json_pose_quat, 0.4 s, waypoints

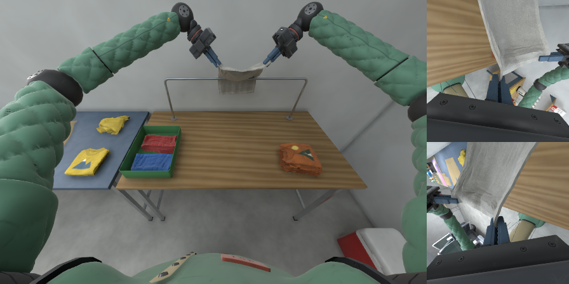R 843 -241 510, -21 66 -72, 14 -71 -70, 3. L 840 -20 509, -20 -67 -72, -13 -71 69, 3. Base. Head 0 46. Camera 149 -2 730, 69 0 -73, 0 -100 0
{"right": {"position": [0.843, -0.241, 0.510], "rotation": [0.369, -0.920, -0.104, 0.073], "gripper": 0.003}, "left": {"position": [0.840, -0.020, 0.509], "rotation": [0.368, 0.922, -0.097, -0.070], "gripper": 0.003}, "base": [0.000, 0.000, 0.000], "head": [0.000, 0.803]}

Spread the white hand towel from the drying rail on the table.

{"right": {"position": [0.836, -0.238, 0.580], "rotation": [0.372, -0.918, -0.095, 0.096]}, "left": {"position": [0.833, -0.016, 0.578], "rotation": [0.370, 0.920, -0.088, -0.093]}}
